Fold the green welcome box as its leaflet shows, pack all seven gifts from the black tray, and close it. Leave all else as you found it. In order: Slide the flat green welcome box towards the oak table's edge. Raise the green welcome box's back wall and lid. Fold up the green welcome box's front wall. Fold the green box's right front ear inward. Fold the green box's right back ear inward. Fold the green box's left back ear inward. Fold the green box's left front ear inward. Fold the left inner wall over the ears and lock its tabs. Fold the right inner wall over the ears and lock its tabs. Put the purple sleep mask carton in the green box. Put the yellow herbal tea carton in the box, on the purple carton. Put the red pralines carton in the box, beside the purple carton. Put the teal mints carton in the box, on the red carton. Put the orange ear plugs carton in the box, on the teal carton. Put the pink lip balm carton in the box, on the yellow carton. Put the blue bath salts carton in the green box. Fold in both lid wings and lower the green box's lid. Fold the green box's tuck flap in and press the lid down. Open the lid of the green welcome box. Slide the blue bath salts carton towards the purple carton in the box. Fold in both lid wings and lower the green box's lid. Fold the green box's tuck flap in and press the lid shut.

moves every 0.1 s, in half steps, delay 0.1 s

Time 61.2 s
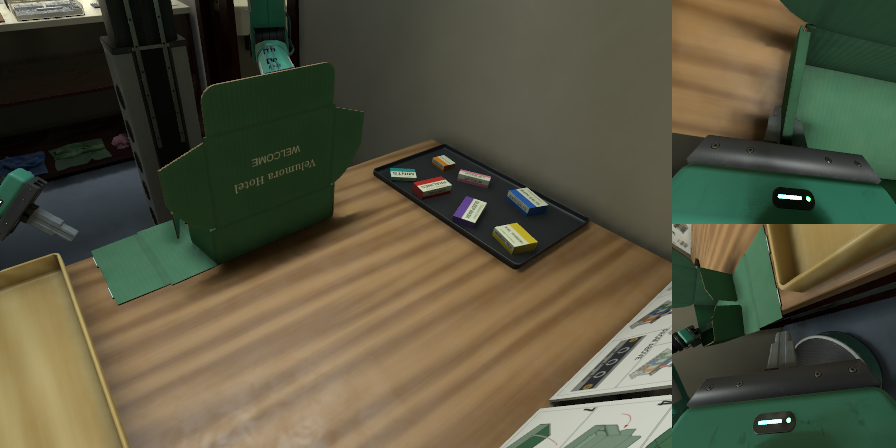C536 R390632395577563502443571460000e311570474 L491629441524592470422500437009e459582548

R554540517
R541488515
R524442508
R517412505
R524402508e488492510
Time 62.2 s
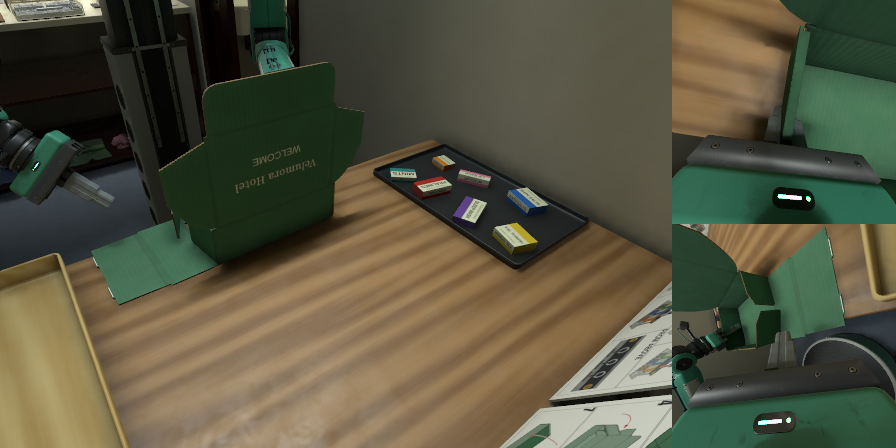C536 R413607401577564502442571460000e318573474 L492629441524592470423500437009e458582548

R596458511500500500540e570532483
R584484505502498502500
R569506499504496501540
R559520501502496502540
R558524508500498500540
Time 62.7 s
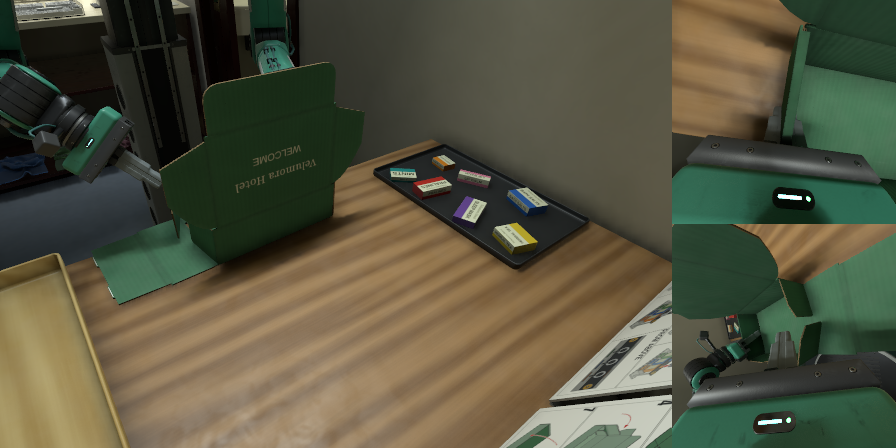C536 R435602402576565505442571460000e334580468 L492629441524592470423500437009e458582548

R557534512500500500540
R551548513500500500540
R539560511500500500540
R523564512496500503514e521502512
R508564513488500521500e521502516
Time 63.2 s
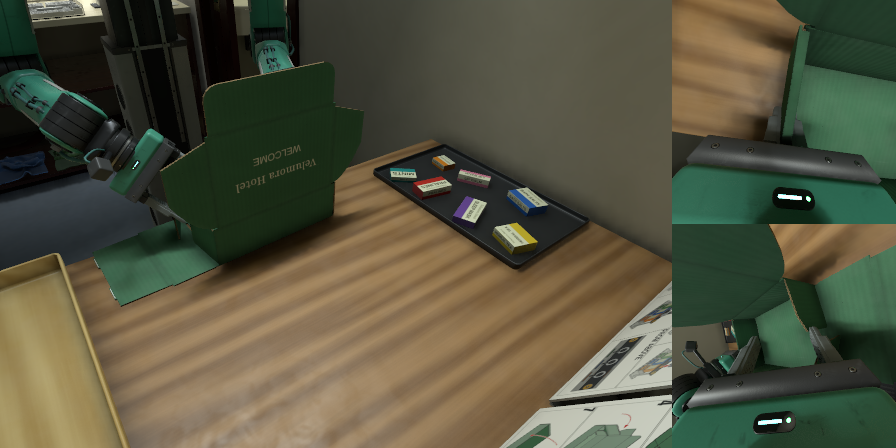C536 R448612404576564504443571459079e342582469 L492629442525592470423500437009e458582548

R504570509480500536490e525504516
R496574513477500543500e528504517
R491566508475502543486
R485562505476502545500
R482550501474502545491
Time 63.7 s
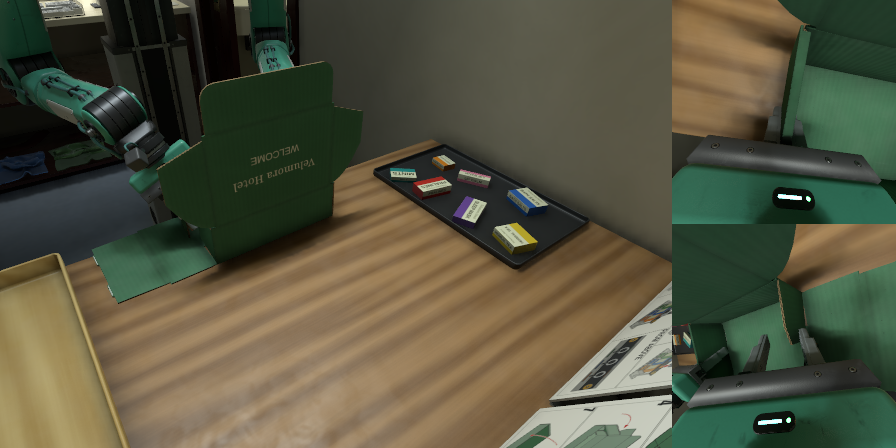C536 R449619404555583488426542447040e349582470 L491629442525592470422500437009e459582548

R480544502476502545500
R485514497474502537469 L503520506
R485504497489502516500
R487504496503502495500
R494504501508500488500
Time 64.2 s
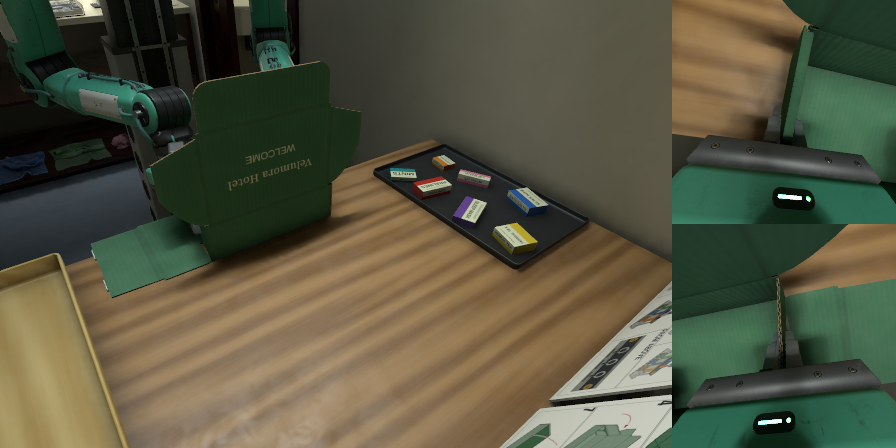C536 R444626402525592469418503443003e354583471 L491630442524592469421500438010e459582549

hold
L503520506
R501504506503500495500
R499504504500500502500
R496504503496500509500
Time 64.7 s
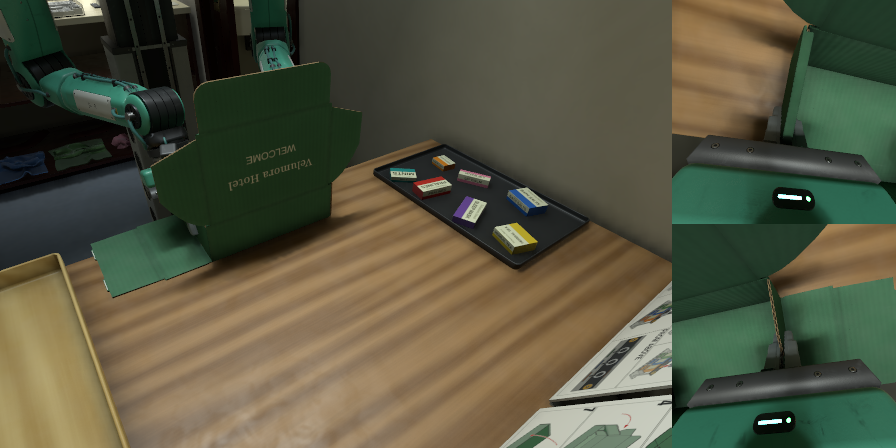C536 R444626401526592470418505444003e354583471 L491630442524592469421500438009e459582549

R496504503497498507500
R496504503498498502500
hold
hold
R499500504500500502528
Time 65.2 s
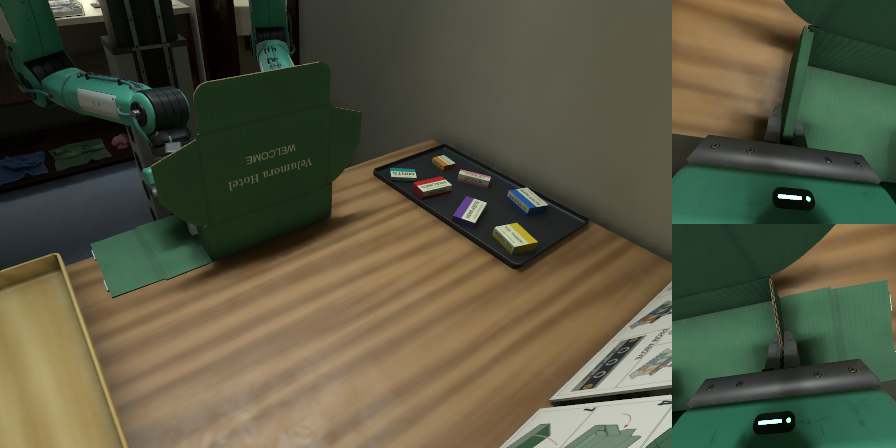C536 R444626401523592468418501443002e354583471 L491630442524592469421500438009e459582549

R495490505
R487448517
R474408527500500498500
R456400528504500489500
R435424520512500479470
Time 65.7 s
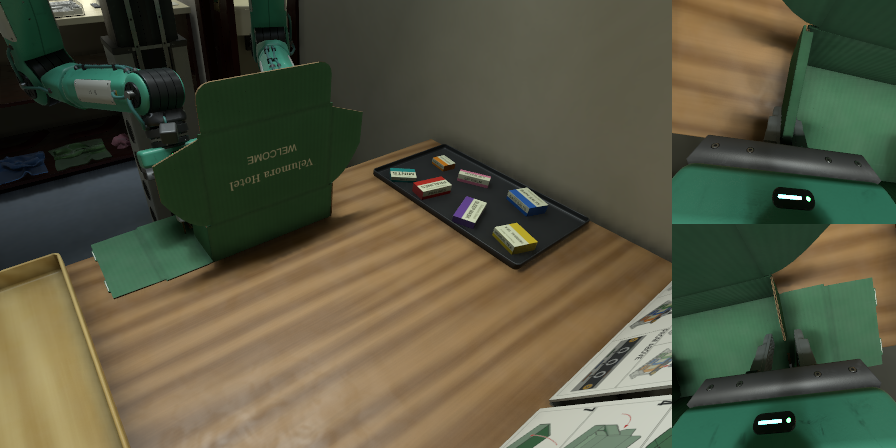C536 R440613405524592468418502443030e351582475 L491630442524592469422500438009e459582549

R408464507522498465500
R391498494528498454500
R380522479531498449500
R384536468532500451500 L501520504500498500500
R393548461531500458500e392454479
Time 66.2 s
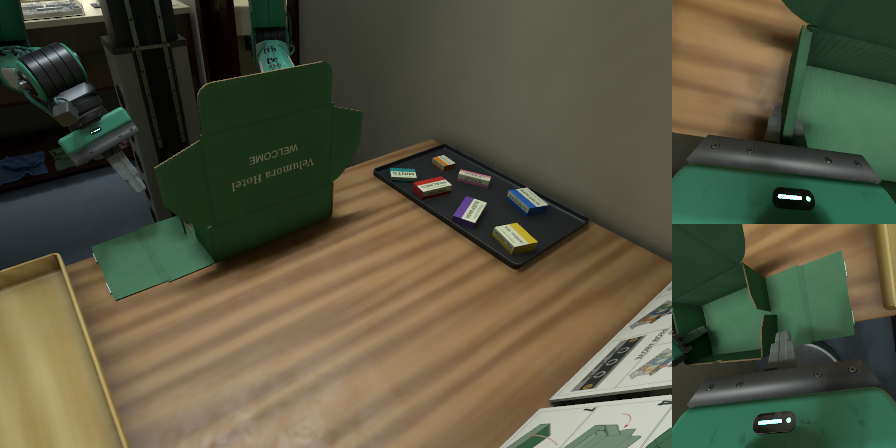C536 R414610404556582488427542447000e318572478 L491630442524592469422500438009e459582549

R401556457526500465500e426466475
R410566455521500472500e454480472
R423576457516502477500
R458588471510502486500
R500590490
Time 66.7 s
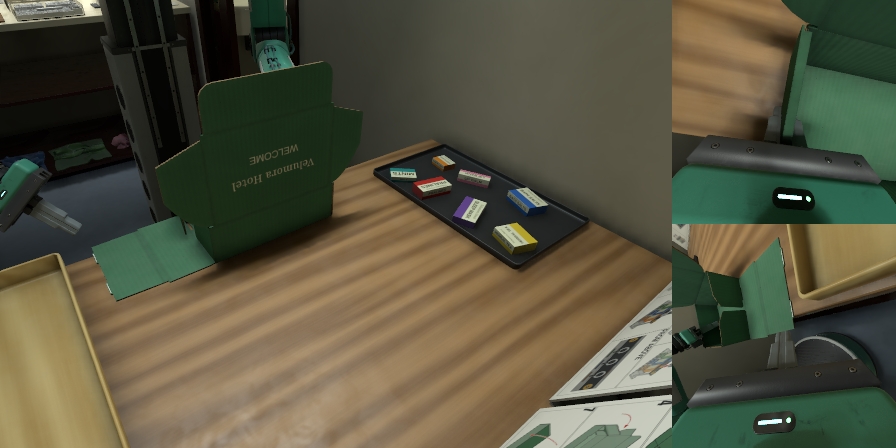C536 R390627393577564502442570458000e308568471 L491630442524592469422500438009e459582549

R536574506
R548550516
R548524520
R540504519
R526496511
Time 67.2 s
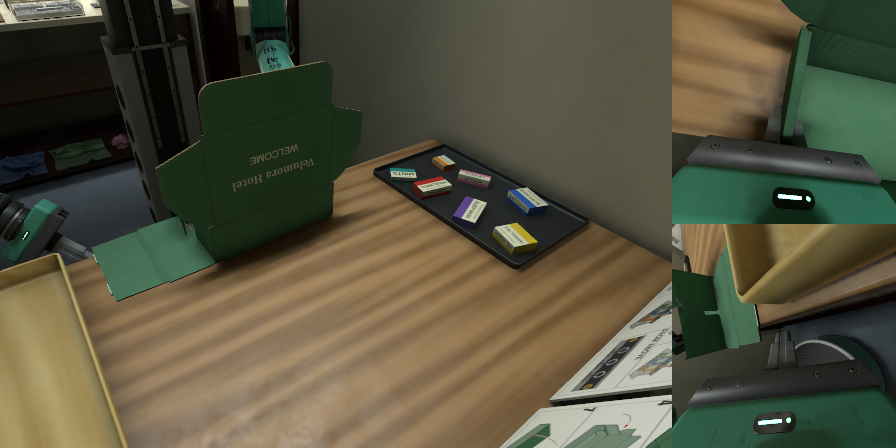C536 R399641395577564503443571459000e316573470 L491630442524592470422500437009e459582549

hold
R502498500
hold
hold
hold
R502500502
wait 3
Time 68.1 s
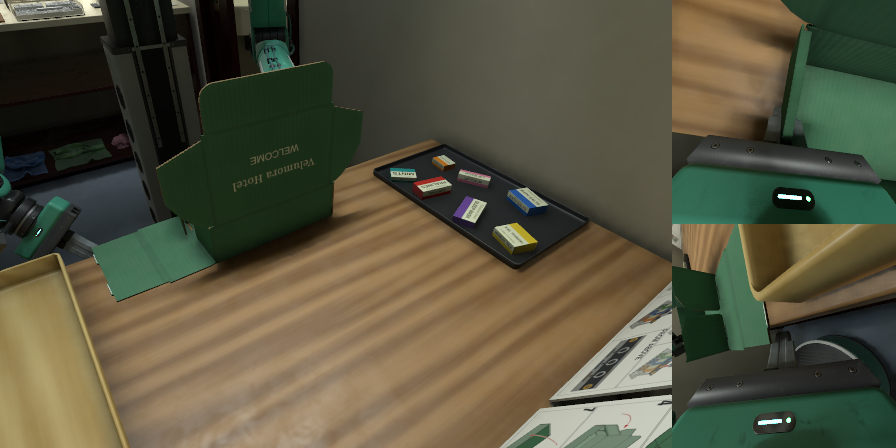C536 R401641396577564503443571459000e316573471 L491630442524592470422500437009e459582549

R502504502 L501516504
R502506502 L501512504500500500500
R502504500 L499512506500502500500
L497512507500504500500
L497516507
L497518507498504500500
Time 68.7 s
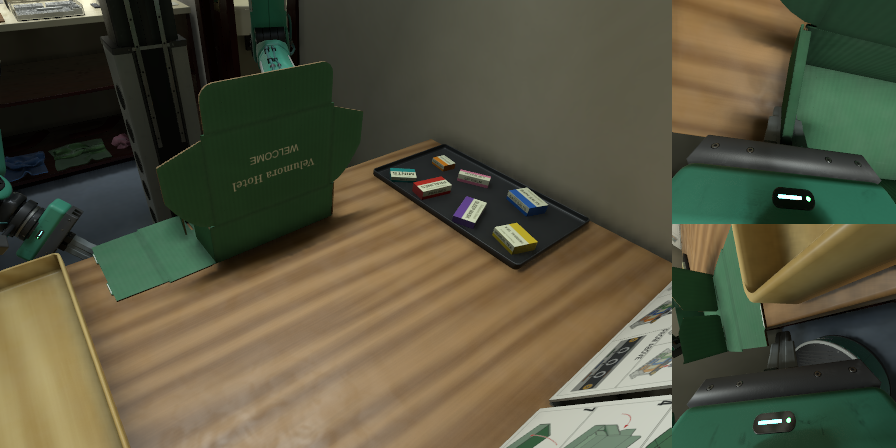C536 R401642396577564503443571459000e317573471 L491630442524592469421500438009e459582549

R500500502 L497520507
R500500502
hold
hold
R502460498500498500500
R506422497500496500500e479490498 L499520508500500498500
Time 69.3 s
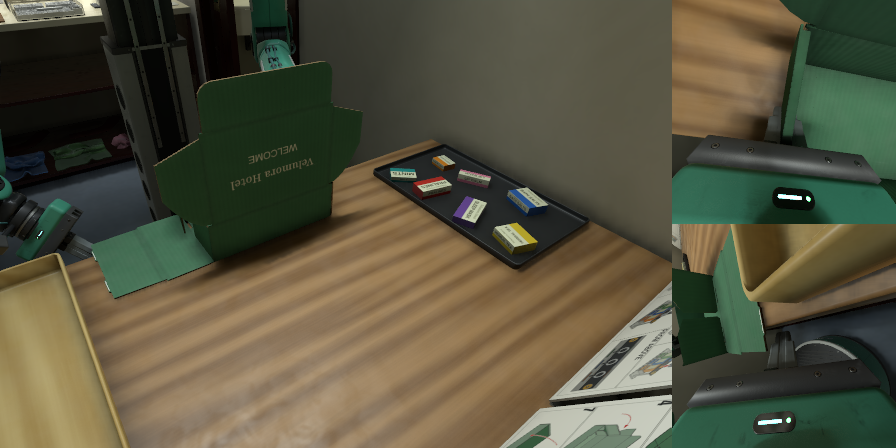C536 R401641396577564503443571459000e316573470 L491630442523592469421499439009e459582550

R514400497500496500500e479490498
R527398503e487494498
R544398508e499500496
R561402513
R576412516
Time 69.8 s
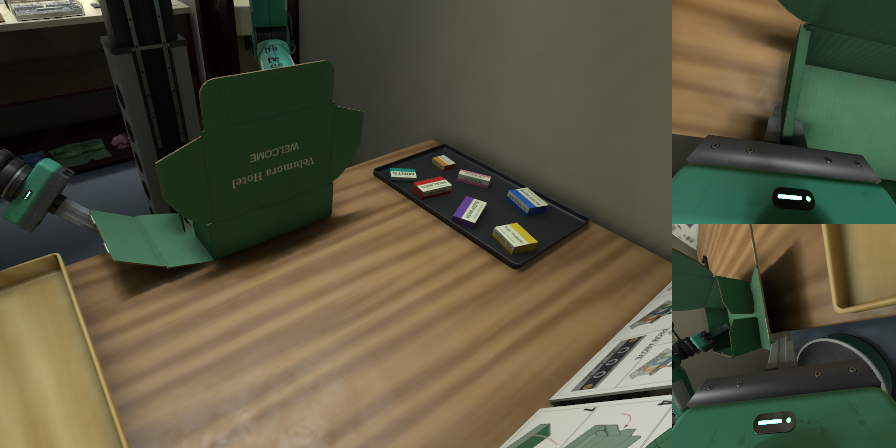C536 R407616397577564504443571458000e314572470 L491630442523592469421499439009e459582550

R587426519
R593440519
R591456518e565528488
R557476512
R523490506
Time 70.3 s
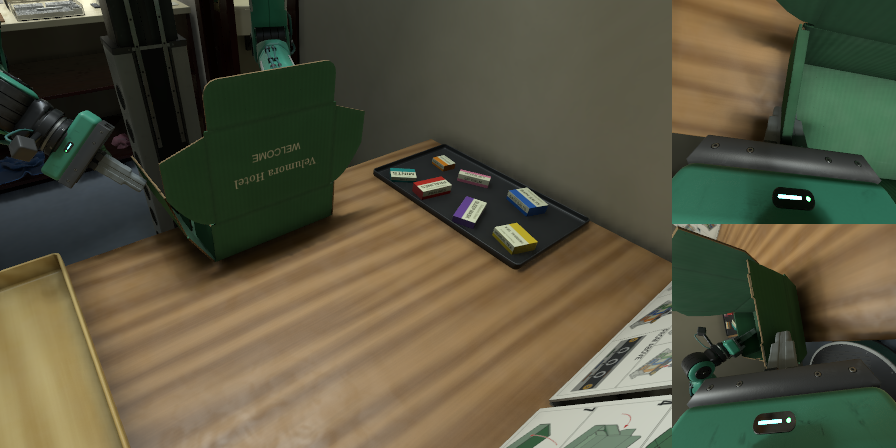C536 R429600401577564505444571458000e326578466 L491630442524592469421500439009e459582549

hold
hold
R530508495502496502540
R557516491503492504540
R569522498502492502540
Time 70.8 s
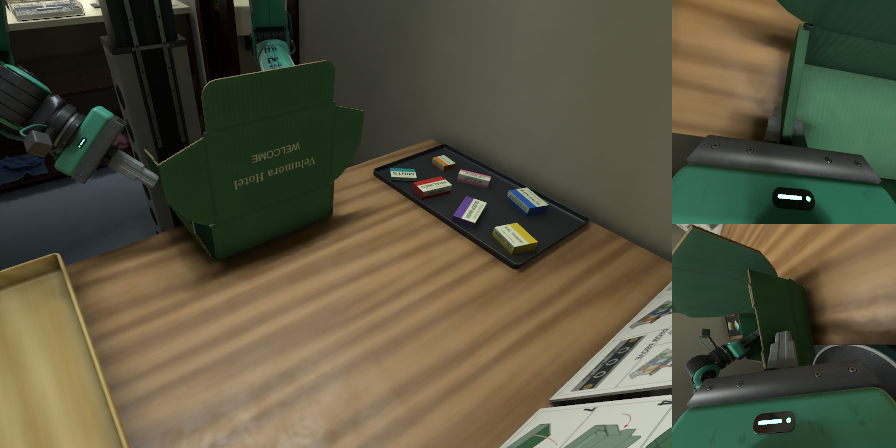C536 R434600400576564507444571457019e331580462 L491630442524592469421500439009e459582549

R563526511502496502540
R556536516500500500532
R554548515500502500520
R539562513
R525566514496500503491e523504516
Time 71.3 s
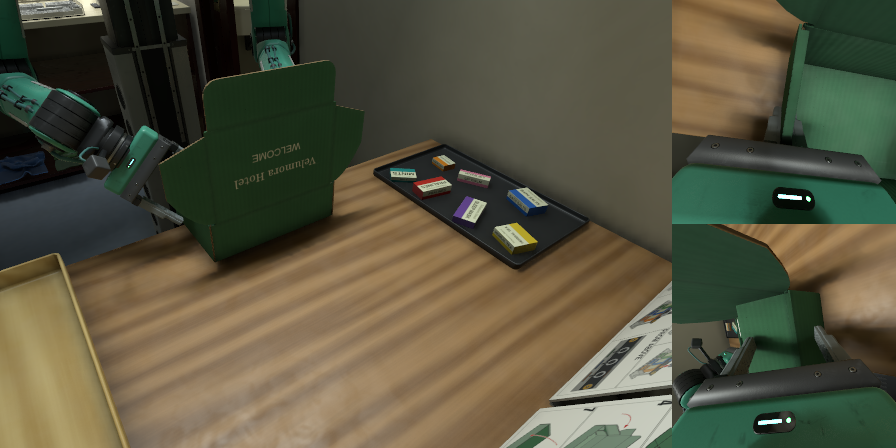C536 R449610402576565510445571457088e341582461 L491630442524592470421500438009e459582549

R512560510485500519500
R507548507474500533476
R507542507469500540500
R505538507471500540490
R498532500469500540490
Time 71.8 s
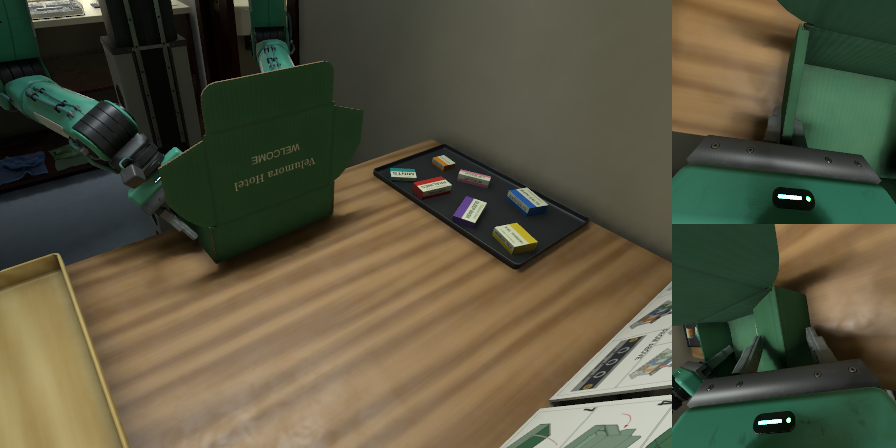C536 R450622402557582494430545445058e347583464 L491630443524592470421501438009e459582549

R495524497469498540490
R490514492469500542477
R490506492472500538490
R495502495487500517490
R490502492503500495463
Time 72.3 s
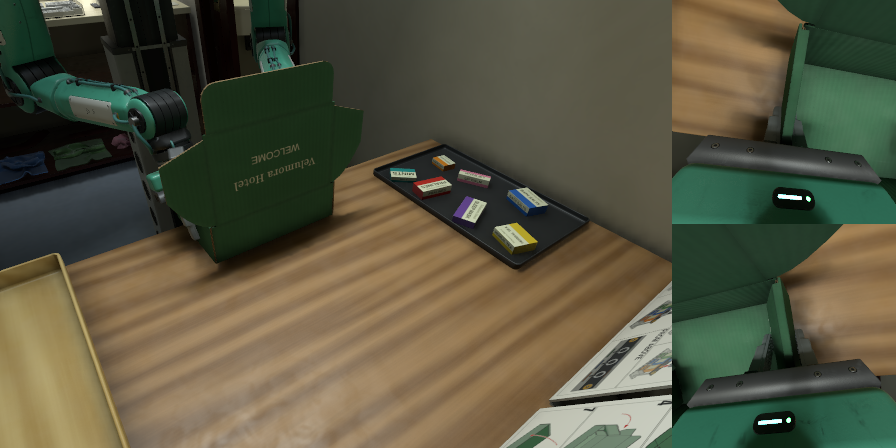C536 R448626401527592471422503438037e353583464 L491630443524592470421500438009e459582550

R491502494508500490500
R495502497503500495500
hold
R498504498498500502500
R496504499494500509500
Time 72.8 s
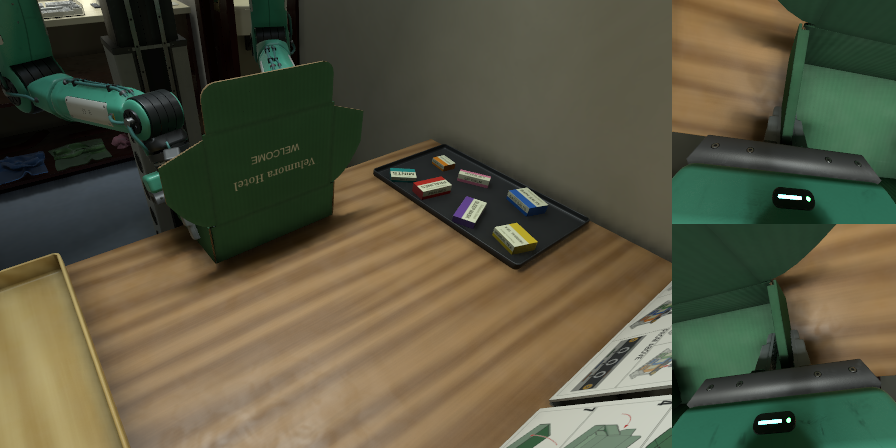C536 R447626400531592474422509439020e351583463 L491630443524592470421500438009e459582549

R495504497488500514500
R495504495490500512500
R495504495493500507500
hold
hold
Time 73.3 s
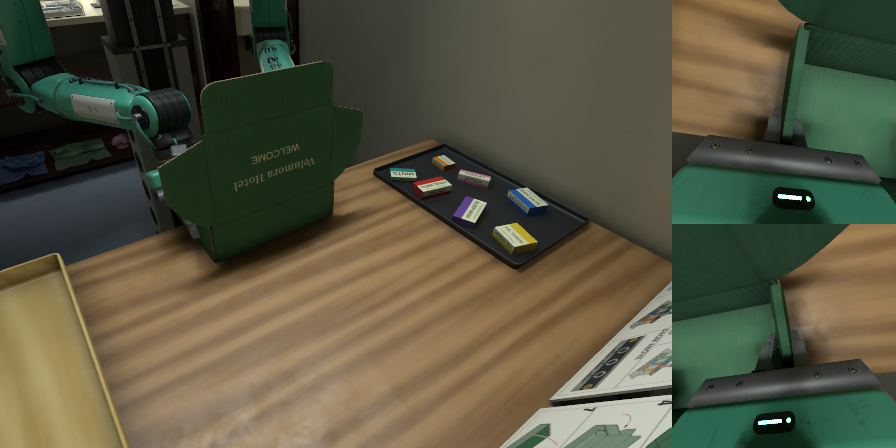C536 R447626400526592470421502438019e353583463 L491630443524592470421500438009e459582549

R498506498504500497500
R500506500508500490500
R502506502507500493500
hold
R502508502495500507500
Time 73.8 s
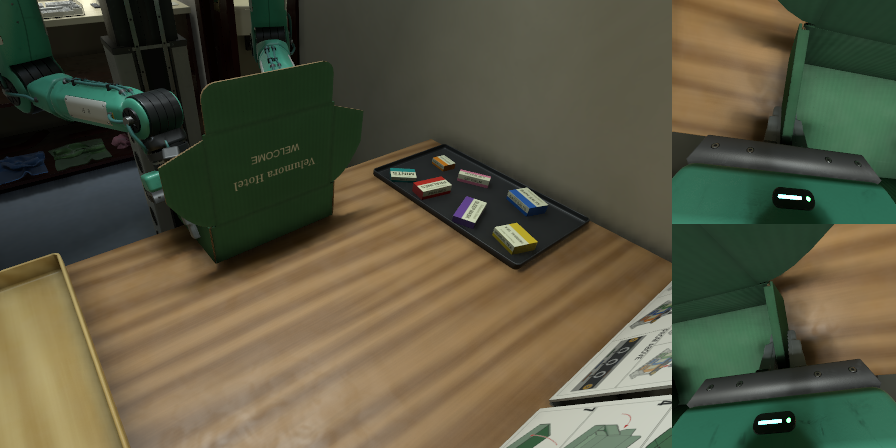C536 R446626400530592473421508439012e351583463 L491630443524592470421500438009e459582549

R500506500490500512500
R500506500494500509500
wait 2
R502510502500500502497
R502514502
R502520502
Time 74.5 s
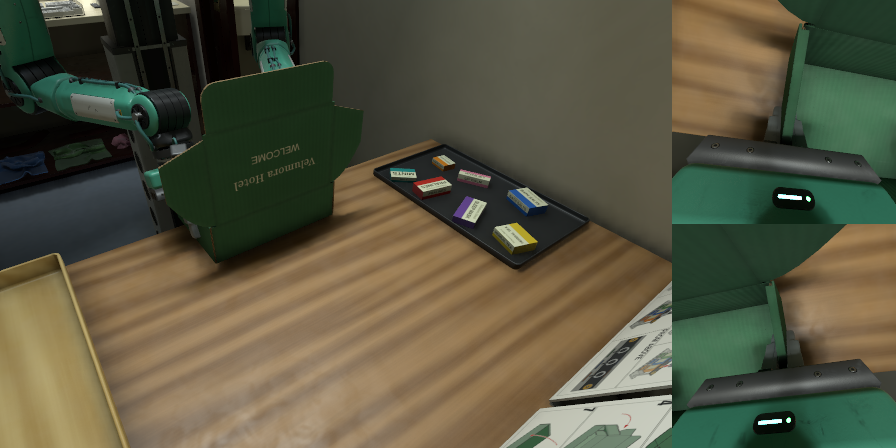C536 R446626399525592469421500438009e353583463 L491630443524592470421500438009e459582549

R502526502500500502509
R502528502
R502518502
R501512504500502500507
hold
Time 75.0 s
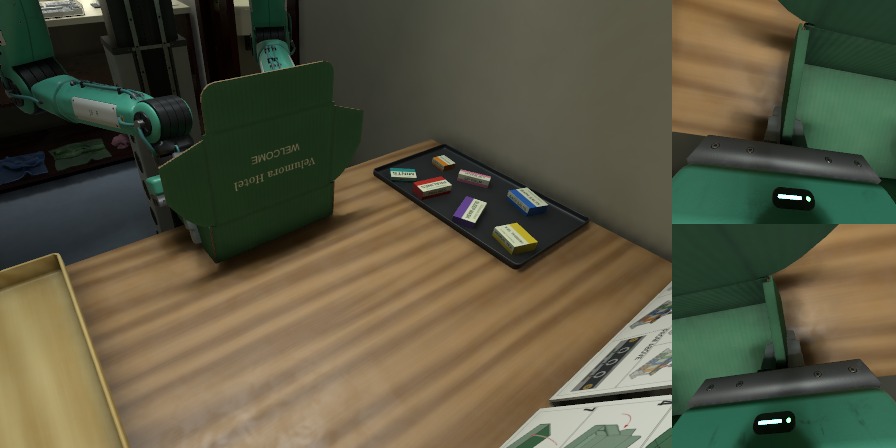C536 R446629399524592470421500438010e353583463 L491630443524592470421500438009e459582550

hold
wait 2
R504500497 L502508498
R506494491 L506496491498504500500
R517490472 L519494470
R525492457498504500500 L528492452498506500500
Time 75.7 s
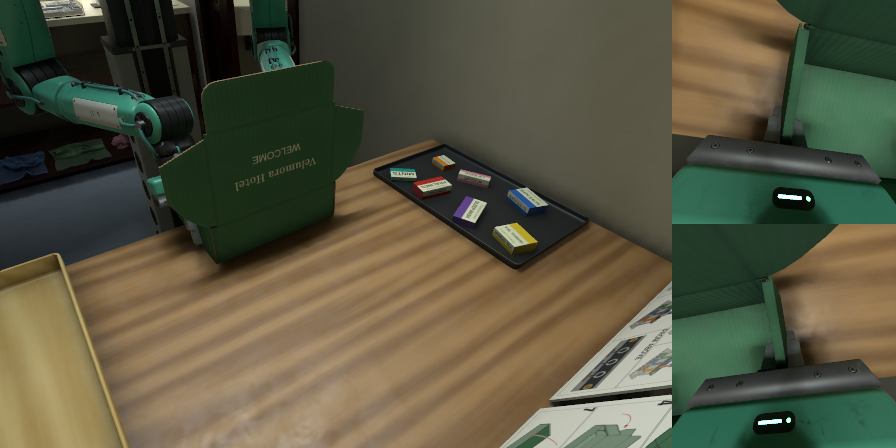C536 R448628397524592469421500439009e354584461 L493629440524592469421500439009e460583547

R529494448500504500500 L534494443500506500500
R529498448500504500500 L532496443500506500500
R523502459 L525500457
R512504475498502500521 L513504473498504498521
R504502489 L504502489
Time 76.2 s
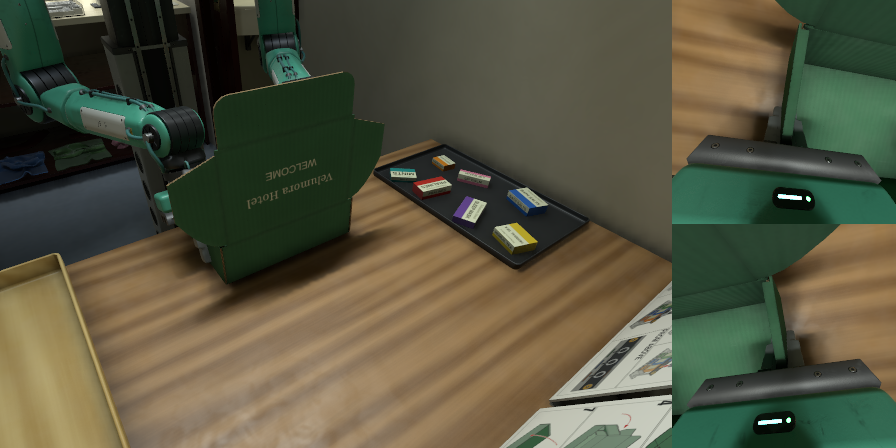C536 R454629385523592469420500441013e363584453 L501630427523592468419500441022e466584535

L500502500500502500500
L500502502
hold
hold
hold
hold
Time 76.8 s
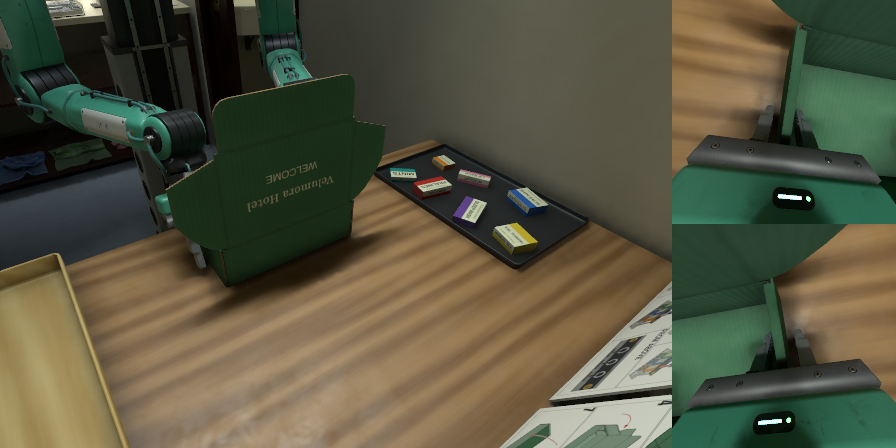C536 R454629385523592468419500441030e363584453 L501630427522592468419500442030e467584534

R498500502
R496500503
hold
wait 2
R496452509 L496458509
R489406516 L491416516
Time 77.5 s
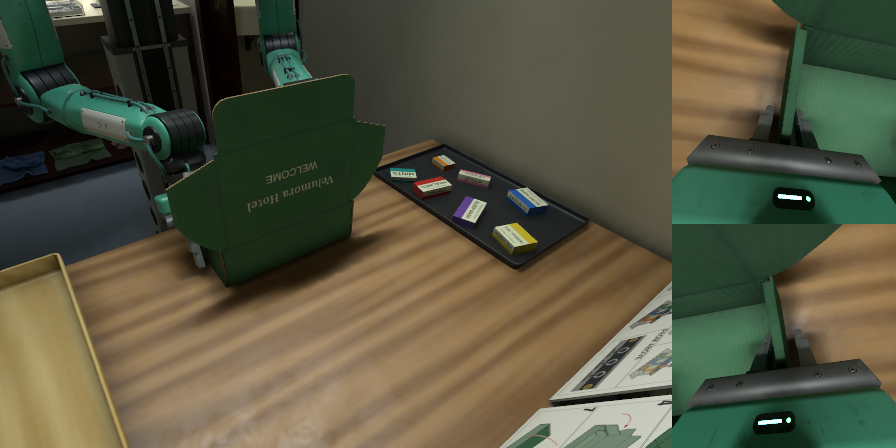C536 R454626386523592468419500441030e363584454 L501627428522592469419500442030e467584535

R475386519498496500500 L488392521
R458400516496490501500 L493400526500504500535
R429422503489480504500 L533424547500518500500
R404442489483468507500 L582454568500536500500
R391454483481462510500 L614480587500554498500
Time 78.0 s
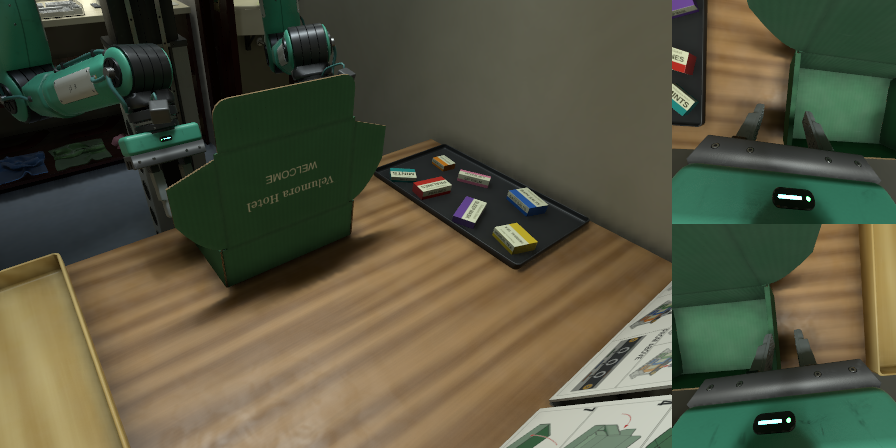C536 R439603387525590465429493430030e350583452 L507606438518592465412500453065e476582543

R400458486483464509500 L620494588498568498500
R435472492489476506500 L623500571498572500500
L624504542498566500500
R498500500 L626514489498556500500
L628522444498548500500
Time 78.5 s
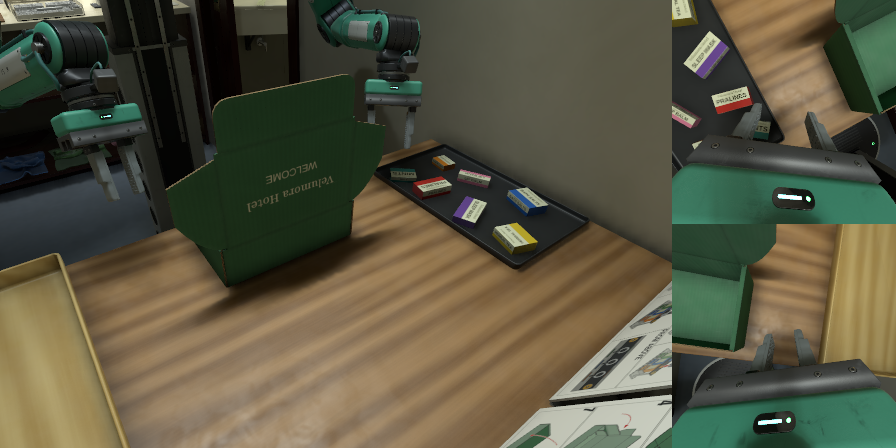C536 R426597385528588462442484420030e333580447 L540607450496592460400500510065e509567558

L626524420500544500500e581472386
L623524418500542498500e571470369
L614522422500540498500e563462364
L605520430500538498500e554452360
L576520449500528498500
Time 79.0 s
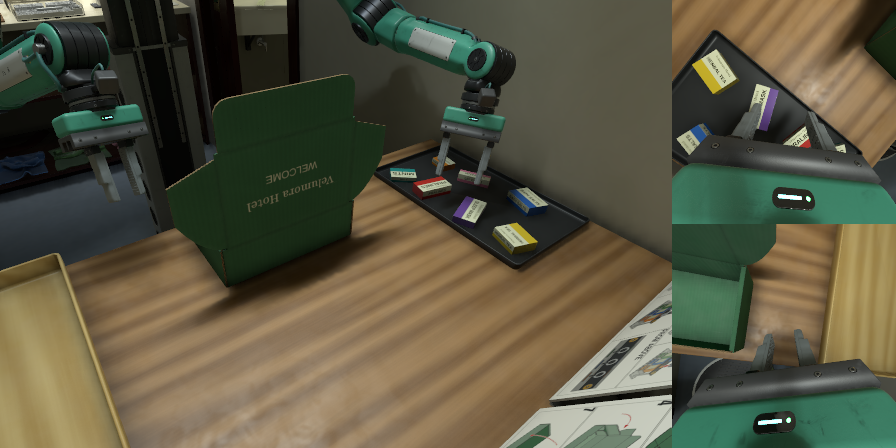C536 R426597385528588462442484420030e333580447 L569613432482591463410499543065e525560533

L530524476
L499520496
R496498503
L496502501
L496502499500500500500
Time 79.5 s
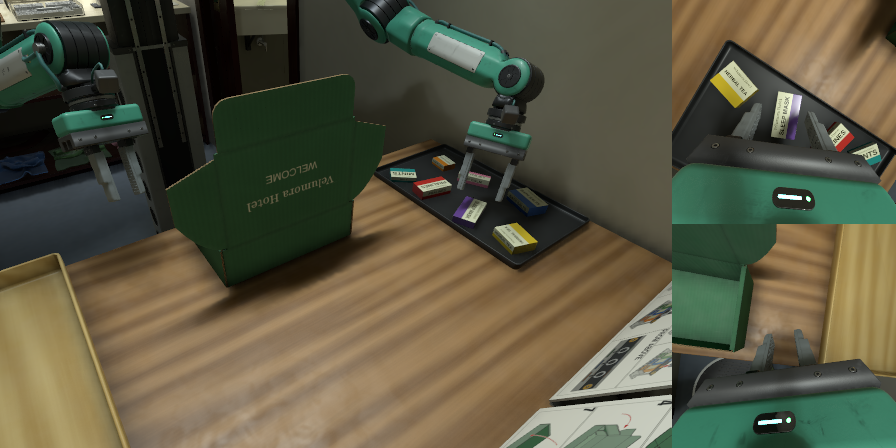C536 R425597385528588462442484420030e332579448 L576617427480591465414500550065e529555518

hold
hold
hold
L496496503
L496496503
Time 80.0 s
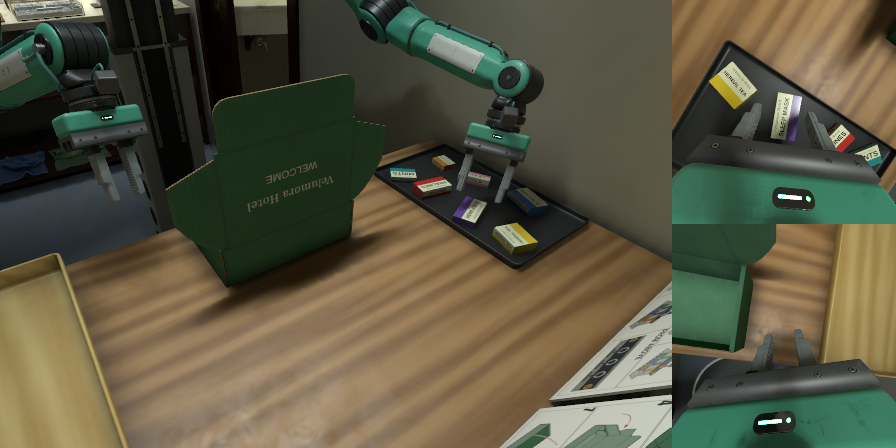C536 R425597385528588462442484420030e333579448 L576617427479591465414500550065e529555518

hold
hold
L494520511500502500500
L489540520
L491550518
L497542507
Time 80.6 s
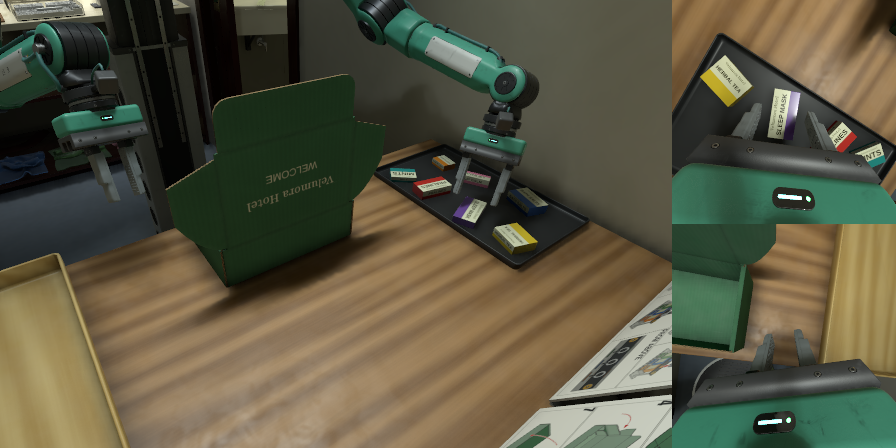C536 R426597385528588462442484420030e333579448 L575623430479591465414500551065e527557519

L498532500
L498518498
L498506500
hold
hold
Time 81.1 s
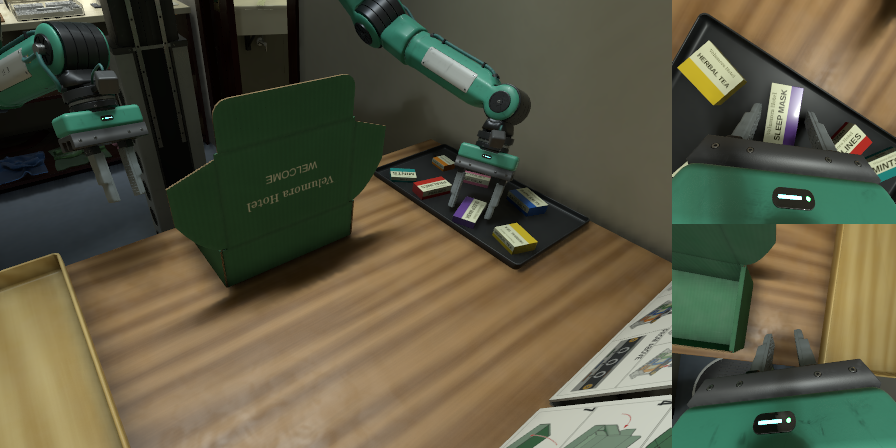C536 R426597385528588462442484420030e333579448 L574630430479591465414500551065e526557517

L498498500500500500475
L498498500
hold
hold
hold
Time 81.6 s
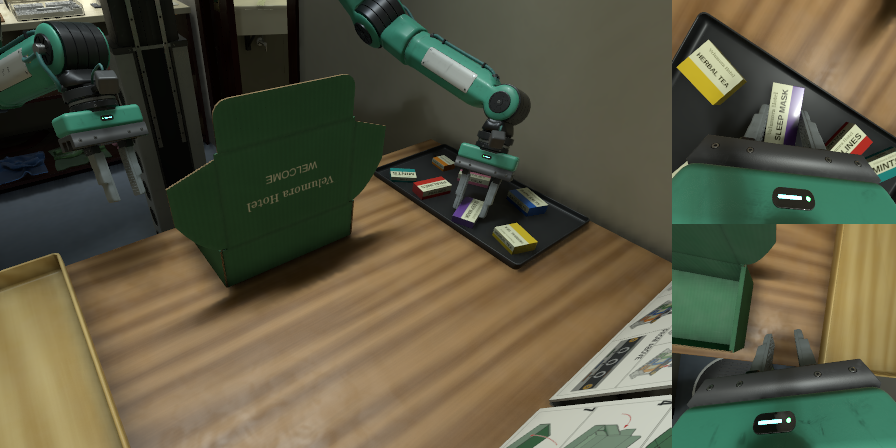C536 R426597385528588462442484420030e333579448 L574630430479591465414500551044e526557517

L498496502500500498494
hold
L498498500
hold
L498476500
L498434502
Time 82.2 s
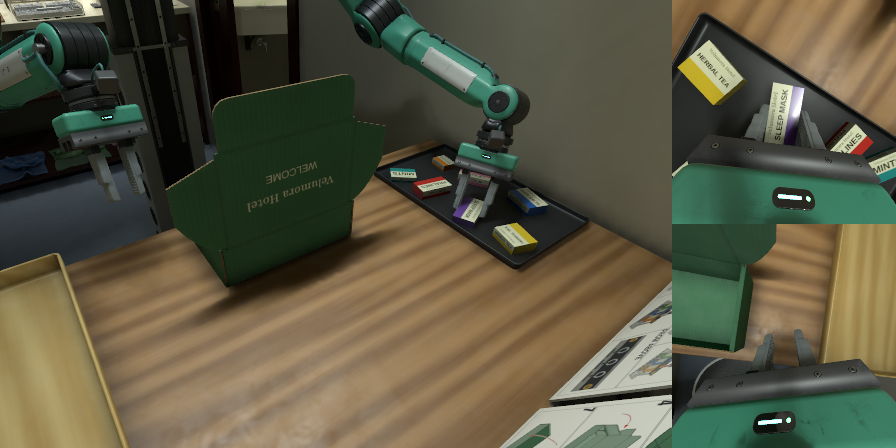C536 R426597385528588462442484420030e333579448 L574629430479591465414500551044e526557518

L474416515500494500500
L430434537500484502500
L392452556500474502500
L372454568500468502500
L362454570500464502500
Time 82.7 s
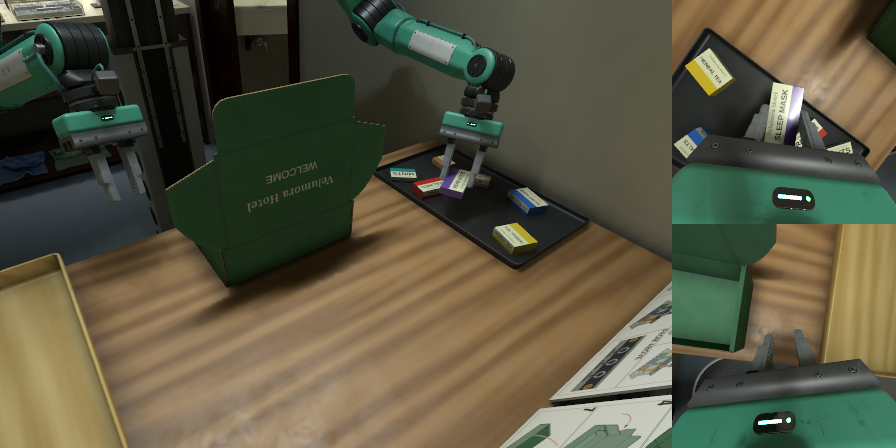C536 R426597385528588462442484420030e333579448 L559613438485592463408501539044e521562543

L359456565500464502500e430526604
L363462539500460502500e421534567
L367478482500448502500e406554499
L367492429500438502500e390570435
L367498405500434500500e375570397
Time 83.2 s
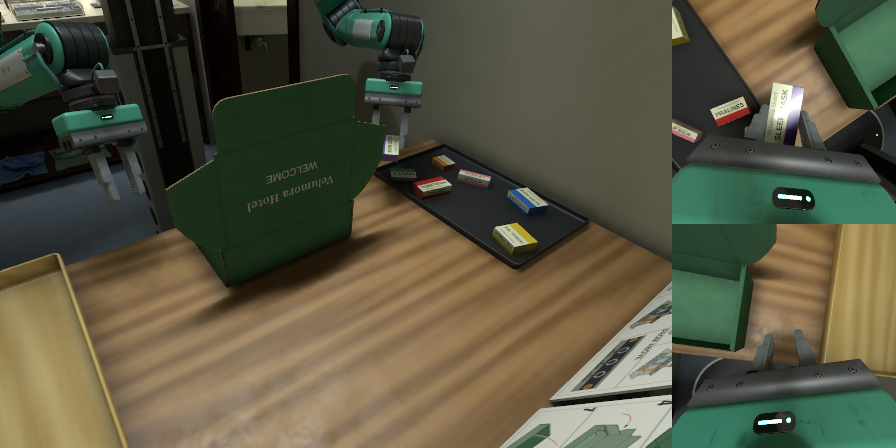C536 R425597385528588462442484420030e333580447 L525604445500591460400500500044e498574552

L368498402500434498500
L367496405500432498500
L372498410500440500500
L376506411498460500500
L392522422500480500500
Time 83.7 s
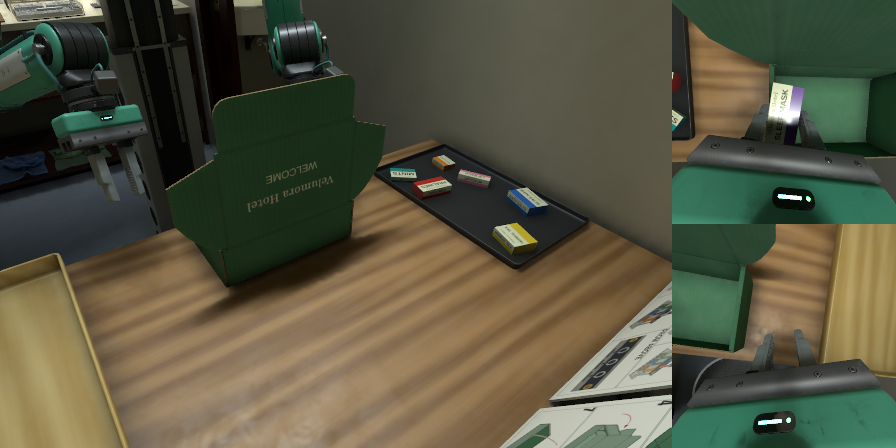C536 R425597385528588462442484420030e333579448 L491605420522592466416500446044e465583524

L418548442500492500500
L449572465
L475594486
L494596499
L503572506
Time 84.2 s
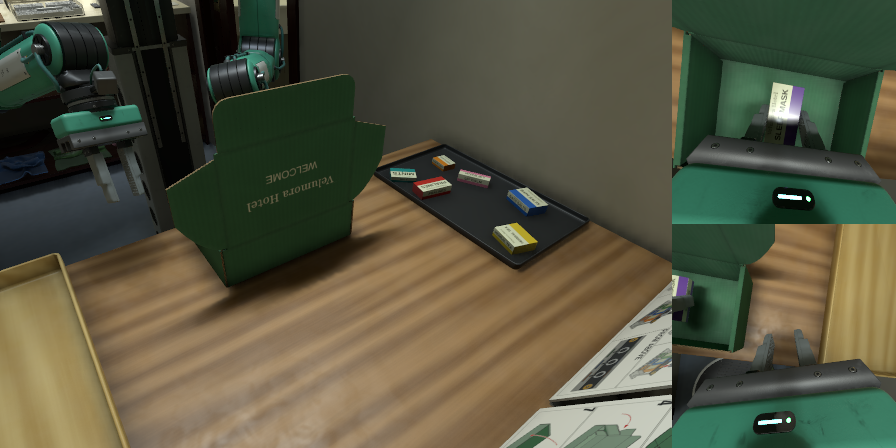C536 R425597385528588462442484420030e333579448 L475622408524592468419501441044e456583518

L503544506
L501518504
hold
hold
hold
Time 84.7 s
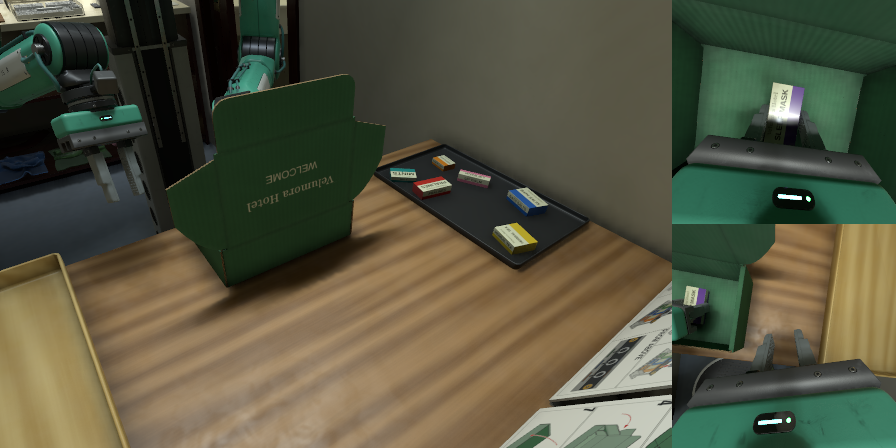C536 R425597385528588462442484420030e333579448 L475630408524591467419500441044e456583519

hold
L503500504
L505500505
hold
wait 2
L500500502500500500510
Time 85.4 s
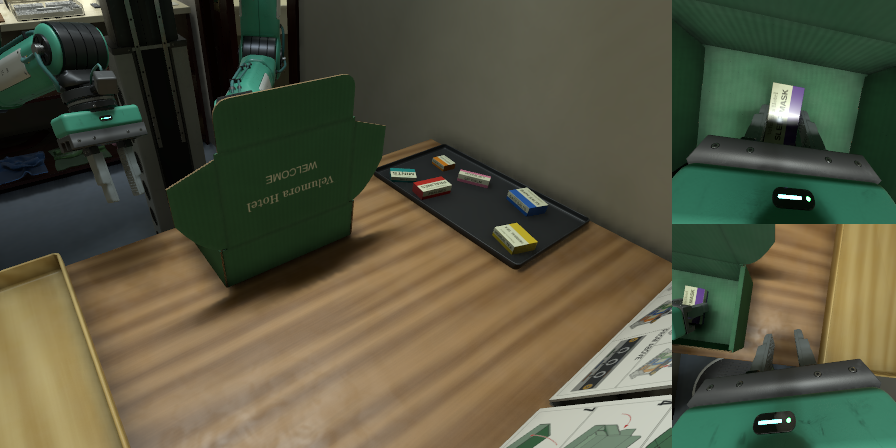C536 R425597385528588462442484420030e333579448 L475630409524591467419500441044e457583519

L500500502500500500508
L500492502
L500456502e505500495
L503416504e507500493
L514386512e511500492
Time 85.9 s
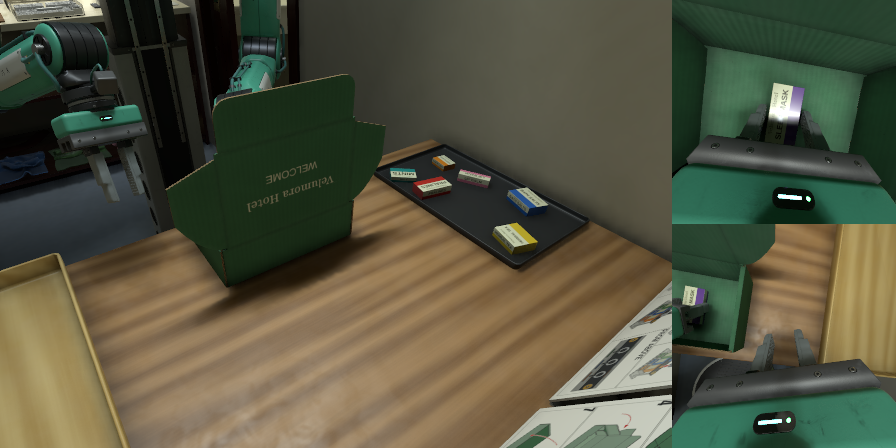C536 R425597385528588462442484420030e333580448 L476625409524591467419500441052e458583519

L533384526
L573416554500504500500
L611462581500510500520
L634490599500512500500
L639496603500512500500
